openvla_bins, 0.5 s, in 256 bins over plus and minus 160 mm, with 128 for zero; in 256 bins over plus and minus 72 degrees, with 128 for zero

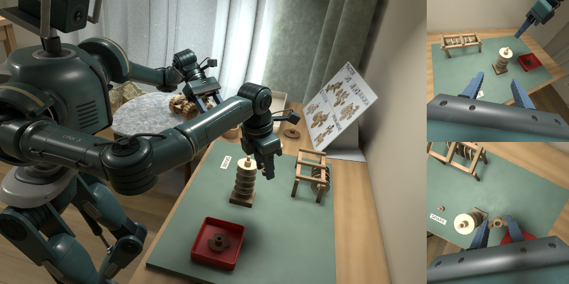R 131 69 838, 21 78 59, 38 49 -79, 37. L 10 -85 1023, 49 85 -20, -75 29 -60, 60. Base. Camera 1527, 7 -85 -51

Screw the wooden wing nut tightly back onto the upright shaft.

107 89 177 118 104 142 63 128 128 128 128 128 128 138 128 128 128
